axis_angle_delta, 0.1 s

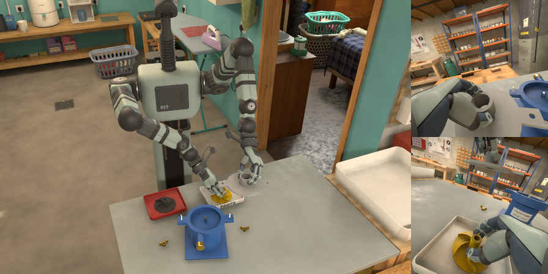R 470 147 30, 7 55 -83, 99 3 11, 26, tips 13 20 104, 20 58 105, 5 58 105, -8 34 55. L 602 203 197, 38 -47 -80, -86 -50 -12, 36, tips 13 -15 104, 19 -63 105, 5 -64 105, -8 -36 46. Base. Camera 1525 -114 1043, -81 15 -57, 19 98 -1

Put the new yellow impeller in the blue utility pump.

right position: 0.0 0.0 0.0; gripper: 2.0; thumb: 0.0 0.3 0.0; index: 0.0 -0.4 0.0; middle: 0.0 -0.4 0.0; ring: 0.0 0.0 0.0
left position: 0.0 0.0 0.1; rotation: 0.98 -0.22 -0.01 0.1; gripper: 2.1; thumb: 0.4 -3.1 -1.0; index: -0.1 1.5 -0.4; middle: -0.1 1.6 -0.5; ring: 0.0 0.0 0.0
